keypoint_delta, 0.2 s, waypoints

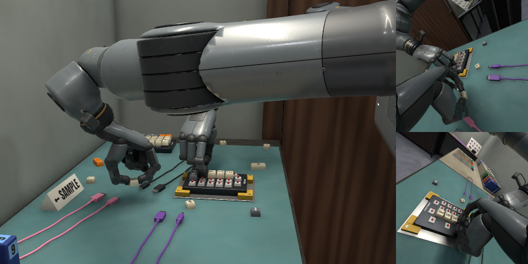R 8 314 856, 0 100 -1, -37 -1 -93, 9, tips 18 28 107, 25 64 109, 6 44 75, -13 40 67. L -129 307 755, -1 100 -1, -85 -1 -52, 4, tips 17 -31 107, 25 -59 109, 6 -45 66, -13 -42 58. Camera 348, 0 26 97, 100 0 0

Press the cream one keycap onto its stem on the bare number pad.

R500499500t500500500i500499500m500500500r500500500 L501496500505499502497499498t501498499i500504498m500501501r500500500
